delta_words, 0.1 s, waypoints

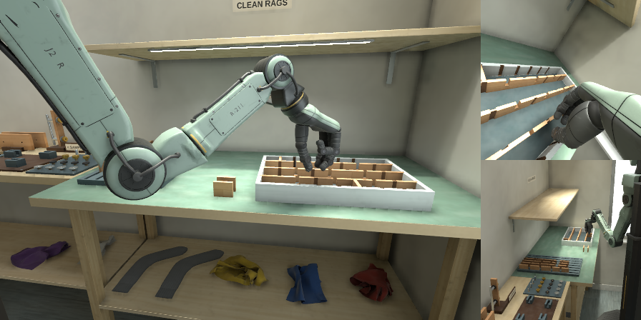R 193 196 625, 5 100 -1, 94 -5 33, 16, tips 19 39 149, 30 74 150, 8 74 150, -13 49 79. Base. Camera 295, 0 28 96, 100 2 0

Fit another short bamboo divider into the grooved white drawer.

R left 156 down 2 away 37 ccw 40 tipleft 2 open 1t500500500i501500500m500500500r500500500 B500500500
